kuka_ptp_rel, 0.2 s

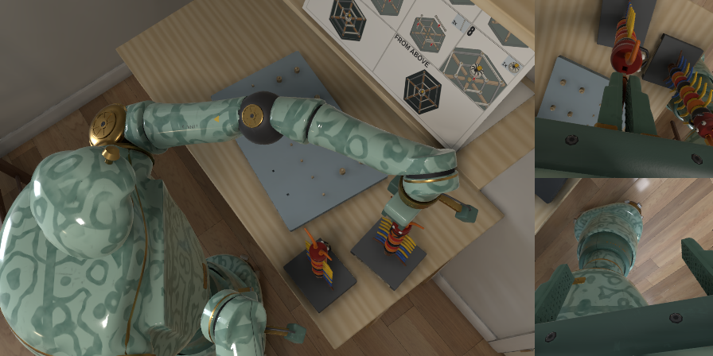R joints 116 46 -80 139 -102 116 -123, 282 -159 293, 0 0 -100, 0 -100 0, 110. L joints 117 -7 -111 33 -101 119 -54, 590 27 304, -3 2 -100, -78 -63 1, 5. Torso joints 341. Base. Camera 399 -243 1187, -6 40 -92, 99 -10 -11

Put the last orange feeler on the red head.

L: PTP_REL {A1 -0.18, A2 -0.52, A3 -0.37, A4 -0.99, A5 -0.09, A6 0.46, A7 -0.74}
L: GRIP(0.2)
